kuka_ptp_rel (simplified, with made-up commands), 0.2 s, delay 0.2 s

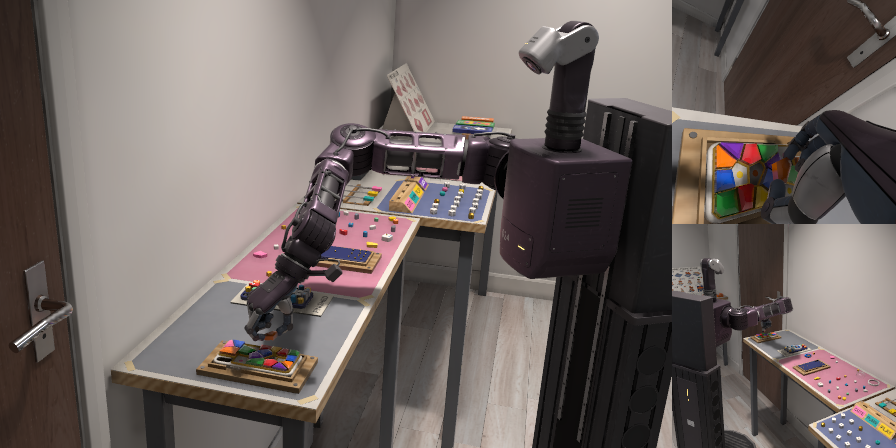R joints 95 24 -113 92 58 -48 67, 572 -5 879, -1 0 -100, 94 34 -1, 13, tips 14 20 90, 14 56 91, 5 36 60, -8 34 53, -17 33 49. Torso joints 626. Base. Camera 735 1098 1500, -23 -91 -34, -97 23 3

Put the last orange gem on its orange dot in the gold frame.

PTP_REL {A1 -0.27, A2 -0.23, A3 -0.01, A4 -0.28, A5 -0.21, A6 0.06, A7 0.11}
GRIP(12.2)
